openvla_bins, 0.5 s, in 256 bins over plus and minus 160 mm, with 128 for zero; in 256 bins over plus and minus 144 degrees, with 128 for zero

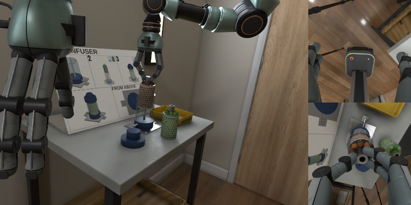R -24 -91 718, -9 96 27, 96 15 -23, 8, tips 0 -11 145, 12 13 147, -12 14 146. L -127 31 252, -9 96 26, -12 -27 95, 126, tips 0 75 145, 12 -74 147, -12 -74 147. Base. Camera 297, 9 -96 -27

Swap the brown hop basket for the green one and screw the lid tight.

138 78 120 129 123 127 0 128 131 126 128 125 126 128 125 126 128 128 128 128 128 128 255 128 128 128 128 128 128 128 128 128 128 128 128
